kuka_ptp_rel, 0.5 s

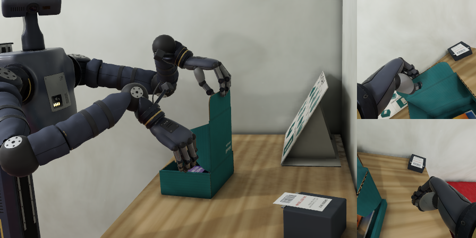R joints 56 46 -49 106 40 -82 78, 614 -216 140, 15 31 -94, 90 -44 0, 0, tips 15 41 124, 21 51 126, 4 49 125, -13 51 122, -27 53 109. L joints 75 13 -57 94 24 -89 53, 651 -3 284, 38 -4 -93, -92 9 -38, 9, tips 15 -34 124, 21 -58 126, 4 -59 126, -13 -62 121, -27 -62 109. Torso joints 664. Base. Camera 943 -1356 510, -29 93 -21, 96 28 -6

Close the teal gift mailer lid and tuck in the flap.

R: PTP_REL {A1 0.02, A2 -0.05, A3 -0.02, A4 -0.09, A5 -0.01, A6 0.01, A7 -0.03}
L: PTP_REL {A1 0.00, A2 0.00, A3 0.00, A4 -0.08, A5 0.02, A6 0.07, A7 -0.02}
L: GRIP(0.0)
L: SET_thumb({thumb_x 0.2, thumb_y -8.2, thumb_z -1.7})
L: SET_index({index_x 0.1, index_y 8.1, index_z -1.2})
L: SET_middle({middle_x 0.0, middle_y 5.0, middle_z -0.6})
L: SET_ring({ring_x 0.0, ring_y 11.4, ring_z 0.1})
L: SET_little({little_x -0.1, little_y 11.1, little_z 0.1})
